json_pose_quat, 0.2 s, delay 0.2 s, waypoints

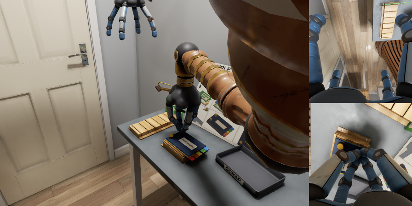R 587 219 75, 1 0 -100, 92 -38 1, 0, tips 0 -10 180, 11 -3 180, 1 6 179, -10 -1 181. L 588 582 393, 0 0 -100, 64 -77 0, 195, tips 0 110 179, 110 0 179, 0 -110 179, -110 0 179. Base. Camera 122 -224 496, 53 72 -45, 80 -60 0
{"right": {"position": [0.587, 0.219, 0.075], "rotation": [0.004, 0.831, 0.556, 0.003], "gripper": 0.000, "thumb": [0.000, -0.010, 0.180], "index": [0.011, -0.003, 0.180], "middle": [0.001, 0.006, 0.179], "ring": [-0.010, -0.001, 0.181]}, "left": {"position": [0.588, 0.582, 0.393], "rotation": [0.000, -0.940, -0.342, 0.002], "gripper": 0.195, "thumb": [0.000, 0.110, 0.179], "index": [0.110, 0.000, 0.179], "middle": [0.000, -0.110, 0.179], "ring": [-0.110, 0.000, 0.179]}, "base": [0.000, 0.000, 0.000]}

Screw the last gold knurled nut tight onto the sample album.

{"right": {"position": [0.583, 0.217, 0.055], "rotation": [0.003, 0.982, 0.188, 0.000], "thumb": [0.000, 0.017, 0.162], "index": [-0.024, 0.000, 0.153], "middle": [0.000, -0.029, 0.155], "ring": [0.032, 0.000, 0.155]}, "left": {"rotation": [0.003, -0.940, -0.341, 0.002]}}
